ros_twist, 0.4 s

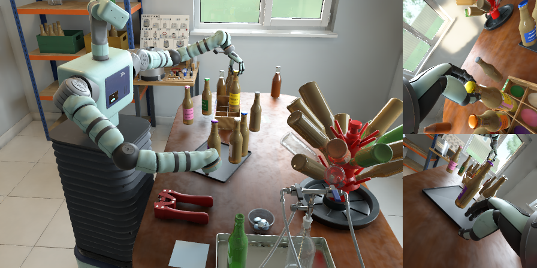R 508 -41 97, -20 24 -95, 4 97 24, 30, tips 12 18 104, 20 61 105, 5 61 106. L 454 605 294, 0 0 -100, -99 14 0, 20, tips 13 -22 104, 20 -54 106, 5 -55 105. Base. Camera 845 -1116 899, -28 82 -49, 95 32 0

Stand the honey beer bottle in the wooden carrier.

right_twist: {linear: {x: 0.000, y: 0.000, z: 0.000}, angular: {x: 0.00, y: 0.00, z: 0.00}}
right_gripper: {position: 0.030}
right_thumb: {thumb_x: 0.000, thumb_y: 0.000, thumb_z: 0.000}
right_index: {index_x: 0.000, index_y: 0.000, index_z: 0.000}
right_middle: {middle_x: 0.000, middle_y: 0.000, middle_z: 0.000}
left_twist: {linear: {x: 0.000, y: -0.001, z: -0.107}, angular: {x: 0.02, y: -0.01, z: 0.00}}
left_gripper: {position: 0.006}
left_thumb: {thumb_x: 0.000, thumb_y: 0.000, thumb_z: 0.000}
left_index: {index_x: 0.000, index_y: 0.000, index_z: 0.000}
left_middle: {middle_x: 0.000, middle_y: 0.000, middle_z: 0.000}
cmd_vel: {linear: {x: 0.000, y: 0.000}, angular: {z: 0.000}}
